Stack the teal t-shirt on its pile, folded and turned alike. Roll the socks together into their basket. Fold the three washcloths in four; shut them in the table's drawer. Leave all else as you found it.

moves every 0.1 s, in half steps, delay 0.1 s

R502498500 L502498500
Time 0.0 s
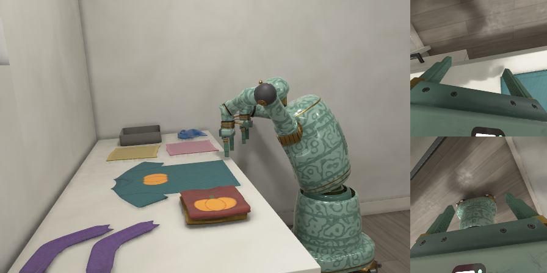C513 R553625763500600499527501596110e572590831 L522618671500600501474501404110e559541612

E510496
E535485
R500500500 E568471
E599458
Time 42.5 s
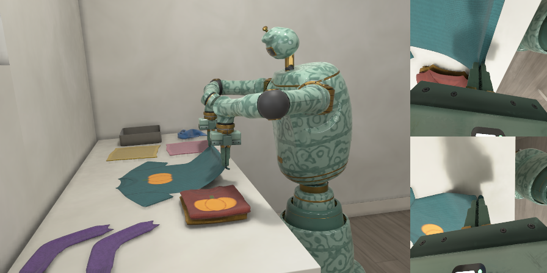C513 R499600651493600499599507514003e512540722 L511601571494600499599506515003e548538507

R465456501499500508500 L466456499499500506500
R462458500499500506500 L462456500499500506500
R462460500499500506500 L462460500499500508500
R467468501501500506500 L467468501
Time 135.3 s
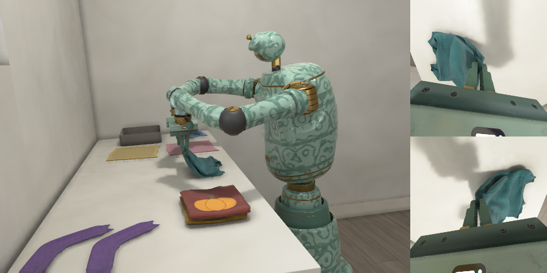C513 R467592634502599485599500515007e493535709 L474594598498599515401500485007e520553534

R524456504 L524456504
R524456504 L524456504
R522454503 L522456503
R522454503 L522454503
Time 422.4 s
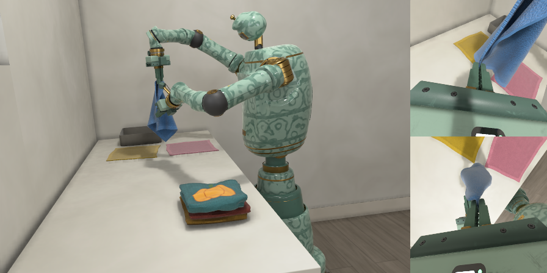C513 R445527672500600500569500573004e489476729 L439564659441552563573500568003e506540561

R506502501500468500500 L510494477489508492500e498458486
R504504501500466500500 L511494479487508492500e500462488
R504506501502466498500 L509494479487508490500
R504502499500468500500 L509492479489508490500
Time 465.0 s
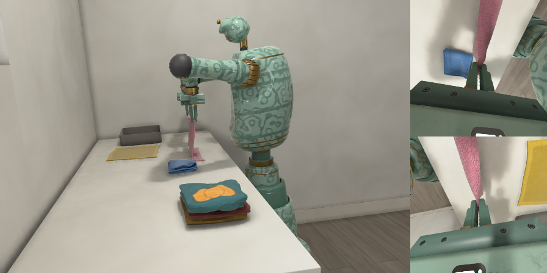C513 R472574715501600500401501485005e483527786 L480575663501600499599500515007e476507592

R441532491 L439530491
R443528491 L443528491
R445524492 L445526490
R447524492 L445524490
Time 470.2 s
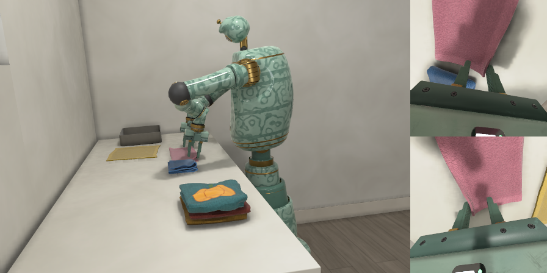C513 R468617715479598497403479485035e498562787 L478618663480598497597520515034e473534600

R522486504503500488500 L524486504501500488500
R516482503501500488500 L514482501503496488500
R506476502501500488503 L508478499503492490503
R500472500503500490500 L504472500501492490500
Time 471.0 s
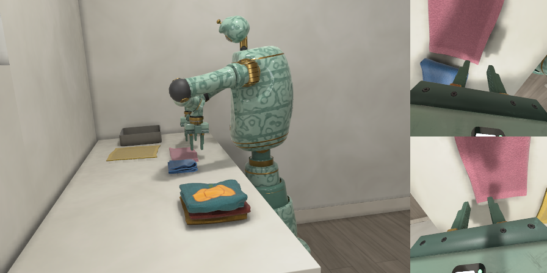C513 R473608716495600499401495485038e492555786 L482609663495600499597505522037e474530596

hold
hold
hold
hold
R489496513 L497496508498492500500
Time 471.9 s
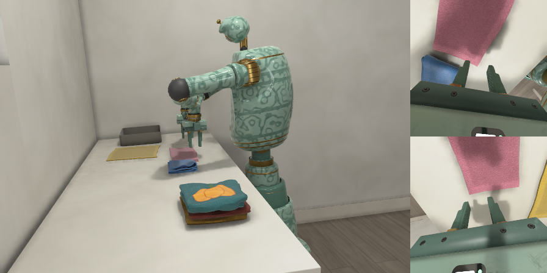C513 R467605723496600499401496485038e493552790 L480606667497600498593503537037e473530598

R450490552502500500500 L483492533498464500503
R454492548e509496515 L481494536498464498500
R453494544 L481494538496464498500
R457496540 L481496538496464500500
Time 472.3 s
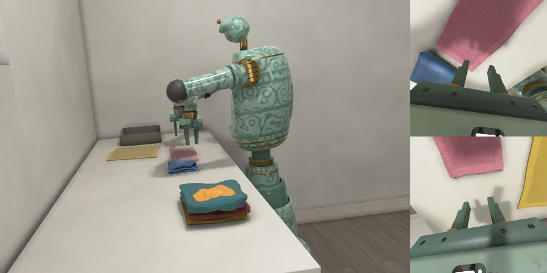C513 R456603734496600499401496485038e496550795 L476605674499600495579503561040e470532606

R457496534 L481496540498464500500
R458496525 L481498540498464500500
R461498519 L481498542496464502500
R461498517 L479500544496464504500
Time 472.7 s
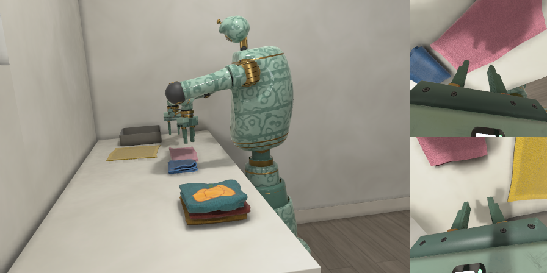C513 R447603740496600499401496485038e496549796 L472604683501600493561505579040e468535615

R461500517 L477502544496464504500
R463502515500500502500 L478502546496464504500
R463502513 L478504548496464504500
R463502511 L480506550496464504500
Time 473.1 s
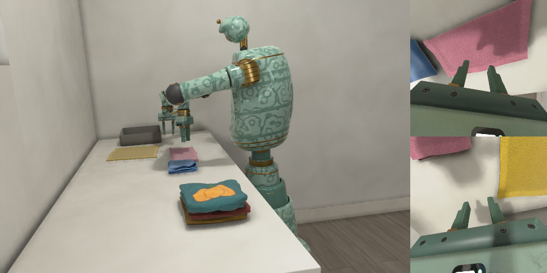C513 R439603744496600499401496485038e494549794 L467605693501599490537509592040e467537625

R465502509500500502500 L478508550496464504500
R467502509 L476508552496464504500
R466504507 L476508554496466504500
R466504503500500502500 L476510556496466506500
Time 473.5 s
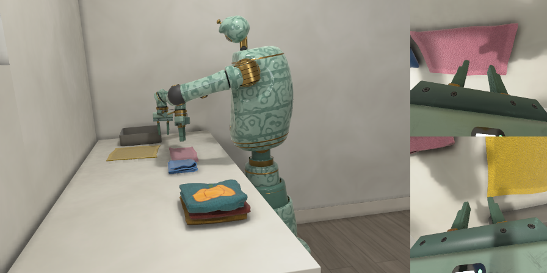C513 R431604746495600499401495485038e492549790 L463606704502599487511513599040e467539638

R468504503 L478512554496466506500
R476504500 L481510544498472504500
R484504497500500502500 L486506531498482502500
L493502517500490502500
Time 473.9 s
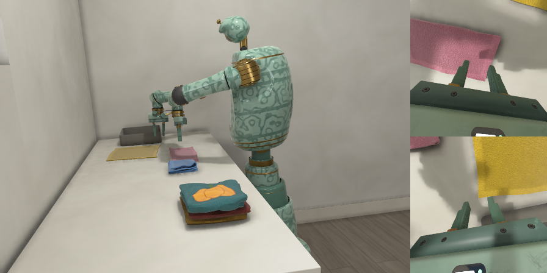C513 R425605746495600499401495485038e489549786 L458609714503599484488516598040e470541651

hold
hold
hold
L502510502500502500500
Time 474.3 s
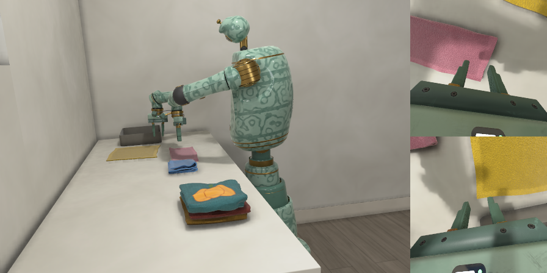C513 R424605746494600499401494485038e489549785 L458609715503599484485516598040e471541654

L504522504500504500500
L504532504500504500500
L504538506500504502500
L504534504500504502500
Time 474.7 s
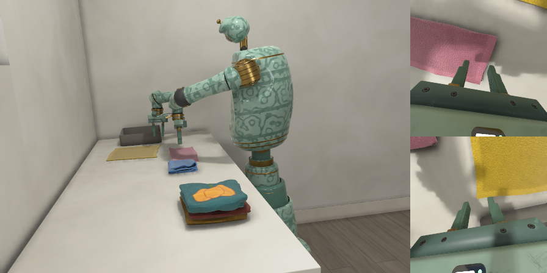C513 R424605746494600499401494485038e489549785 L458614716502599484487516598040e472544655

L502524504500504502500
L502510502
hold
hold
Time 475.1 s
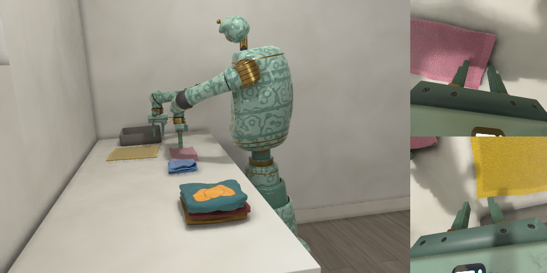C513 R424605746494600499401494485038e489549785 L459619717501599484489516598040e474547657

L500500500
L500502500
L502504500
hold
L502504498
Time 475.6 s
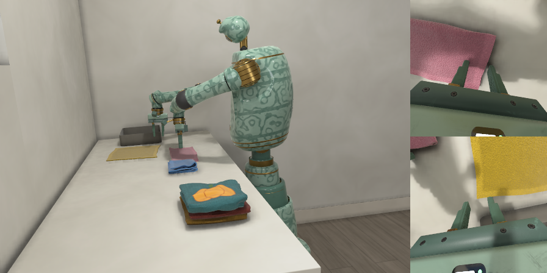C513 R424605746494600499401494485038e489549785 L459619717501599484489516598040e474547657

hold
L500504498
L500504500
L502504500
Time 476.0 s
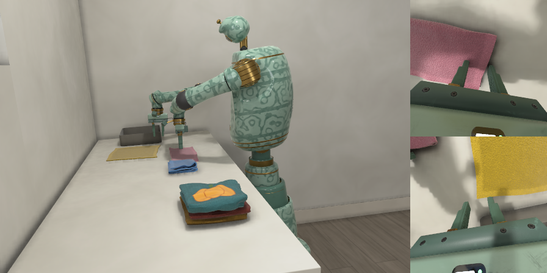C513 R424605746494600499401494485038e489549785 L459620717501599484489516598040e474547657

L502504500
L502504498500500500495
L502504496
L502504496500500500495
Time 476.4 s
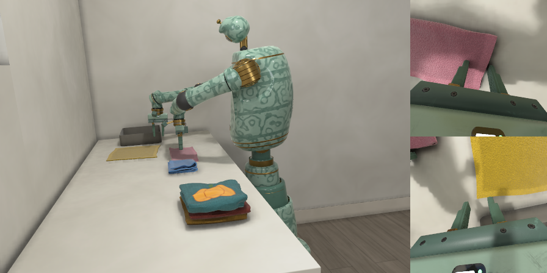C513 R424605746494600499401494485038e489549785 L459621716501599484489516598035e474548657

L502504494
L502504494500500500496
L502504494
L502502494500500500495
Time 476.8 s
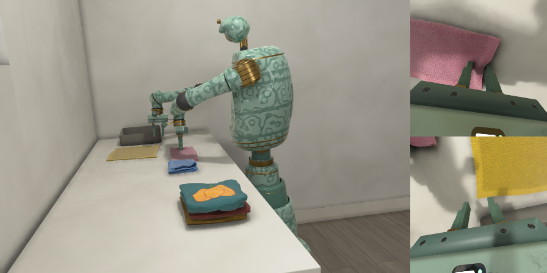C513 R424605746494600499401494485038e489549785 L459622716501599484489516598026e474548656

L501502492
L501504492500500500495
hold
L502504494500500500496
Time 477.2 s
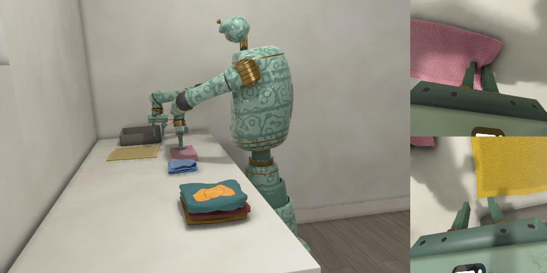C513 R424605746494600499401494485038e489549785 L459622715501599484490516598017e474548655

L502504494
L502504494500500500493
L501504492500498498493
L501504490
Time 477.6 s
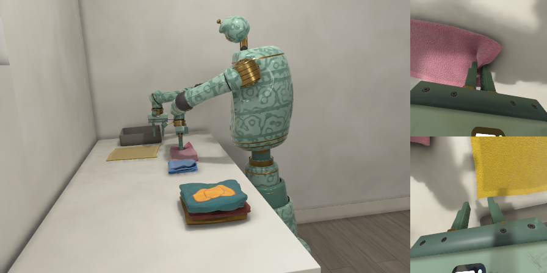C513 R424605746494600499401494485038e489549785 L459621714501599484490516598009e473548654

L501504492500500500500
hold
L500504496
hold
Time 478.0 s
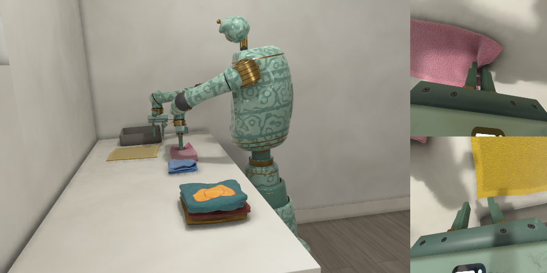C513 R424605746494600499401494485038e489549785 L460621713501599484490516598009e473548653

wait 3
L500490494
L501478490
L503464486500498500500
L505454482
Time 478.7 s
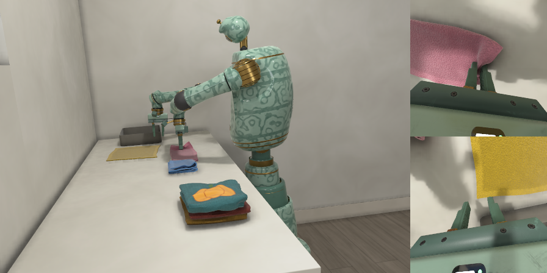C513 R424605746494600499401494485038e489549785 L459619712501599484490516598008e472547651

L504450478502498500500
L504452476504498500500
L506454471506498500500
L507458467506498500500
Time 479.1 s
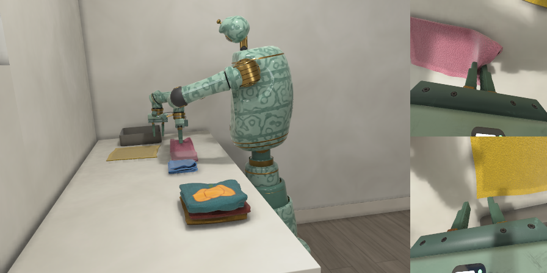C513 R424605746494600499401494485038e489549785 L460609707501599486488514598008e469541644

L507464465508498499500
L507472463508498499500
L507478457508498501500
L506482453508498501500
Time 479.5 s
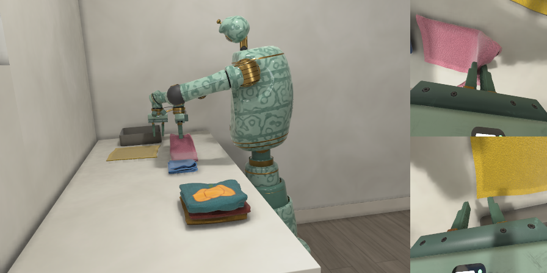C513 R424605746494600499401494485038e489549785 L461602700501600492487508599008e467538633

L508486449510498501500
L510492449510498501500
L510498451512498501500
L508504453516500501500
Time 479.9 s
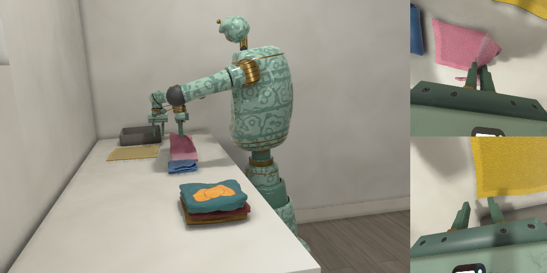C513 R424605746494600499401494485038e489549785 L463599690500600499485500599008e468538618

L508508453518500503500
L508514453518500503500
L508516455518500503500
L509518459520500502500
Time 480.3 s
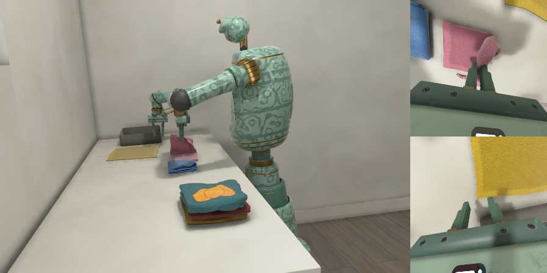C513 R424605746494600499401494485038e489549785 L464601680498599512485488598008e474542601

L509524461524500502500
L507526463526500504500
L505530465526500504500
L506532469526500504500
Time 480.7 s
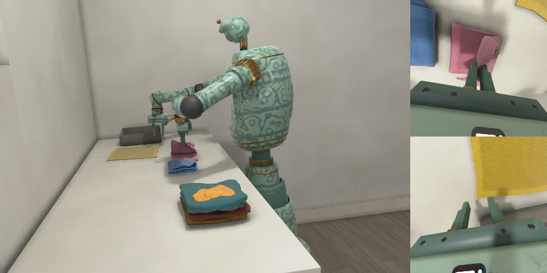C513 R424605746494600499401494485038e489549785 L465605671496596529485471595008e486547585

L506536473524500504500
L506538477520500504500
L505534484516500503500
L501524490510500501500
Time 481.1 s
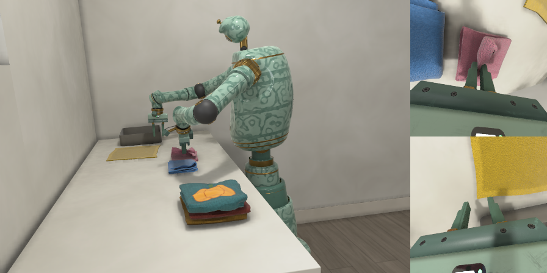C513 R424605746494600499401494485038e489549785 L466613665493589545487455588008e498551575

L502512496506500502500
L502504498
hold
hold
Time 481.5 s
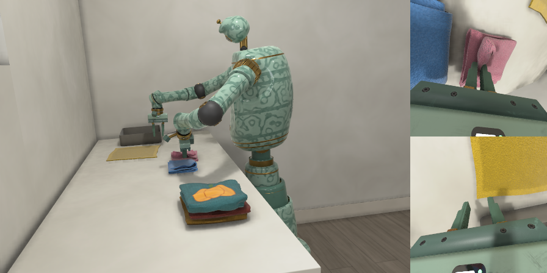C513 R424605746494600499401494485038e489549785 L467617664492587550487450586008e502552573

hold
L500498500
L502496498500500500512
L502496494
L503494490500500500517
L503492488498500498500
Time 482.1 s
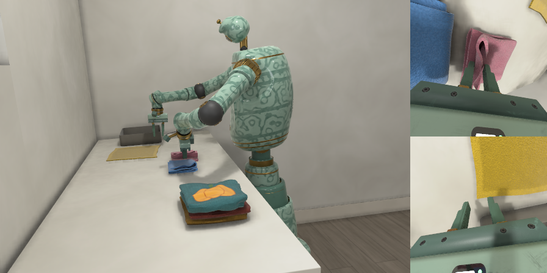C513 R424605746494600499401494485038e489549785 L467616663492587549487450586020e502551573

L503492486496500498500
L503490482492500499500
L504488478488500499500
L504486480486500499500
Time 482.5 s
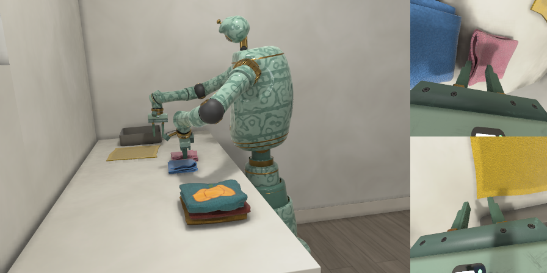C513 R424605746494600499401494485038e489549785 L467615660493588547487453587031e503549571

L503484484486502499503
L501484490488506499500
L502482496490508501500
L502482496490510501500
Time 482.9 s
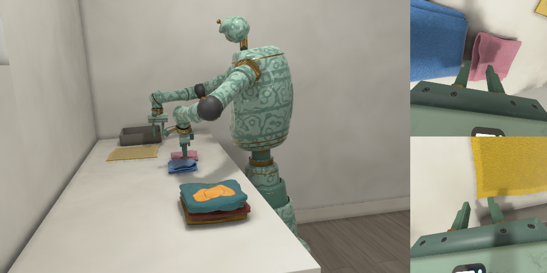C513 R424605746494600499401494485038e489549785 L468612656494592538488462592034e501547571

L502480496488510501500
L502480496488510503500
L502480498490510503503
L502482498492508501500
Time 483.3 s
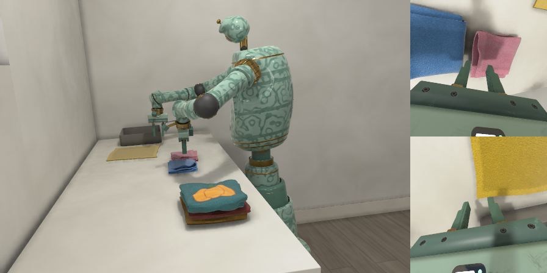C513 R424605746494600499401494485038e489549785 L468607656496595531495469595034e498544572

L500488498494504500500
L500494500496502500500
hold
hold
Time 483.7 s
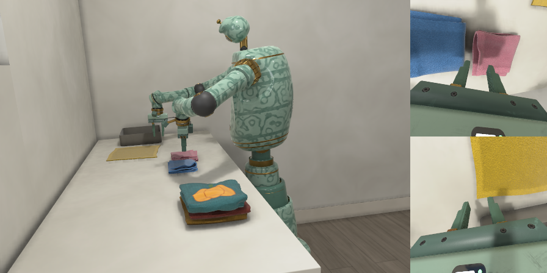C513 R424605746494600499401494485038e489549785 L468605655496596527499473596037e496543573

hold
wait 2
L494496504498508502500
L487492509496516504500
L477490516492524505500
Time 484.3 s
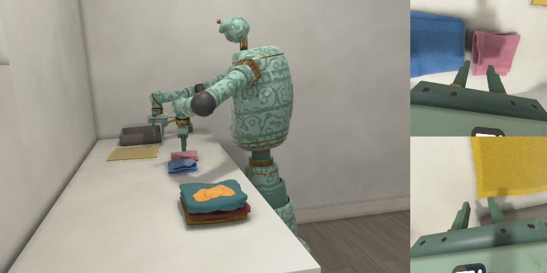C513 R424605746494600499401494485038e489549785 L467605656496596526502474596037e495543574

L472488520491530507500
L468488521491534507500
L466492521489534507500
L466494525489534509500
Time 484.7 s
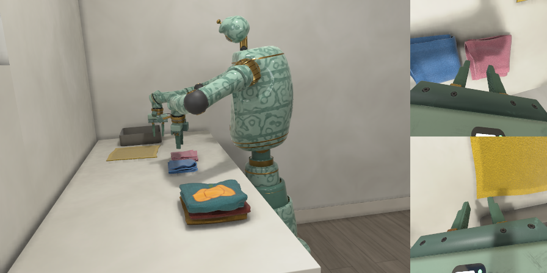C513 R424605746494600499401494485038e489549785 L462603660497598521523480595037e488541580

L466494525491534509500
L466494525491534507500
L466496527489534507500
L464498529489532509500
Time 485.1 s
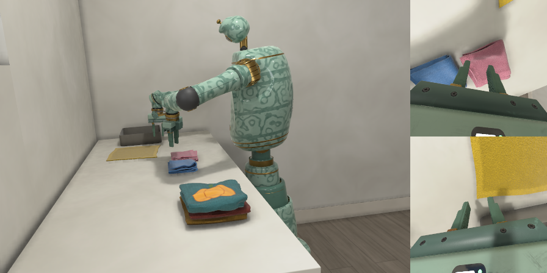C513 R424605746494600499401494485038e489549785 L454602665496599515547489588037e480538589

L464498529491532509500
L464498529493534507500
L464500529492534505500
L464504531492534503500
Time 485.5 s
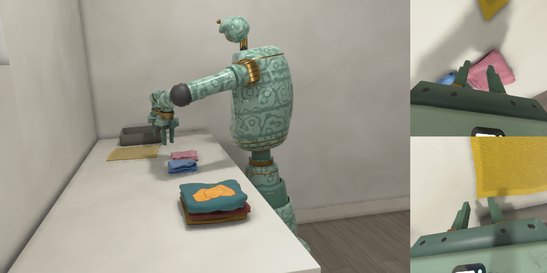C513 R424605746494600499401494485038e489549785 L446601671494599509568498574037e473535599

L465506533492536503500
L465508535494536502500
L463510537494536502500
L463514537494534502500
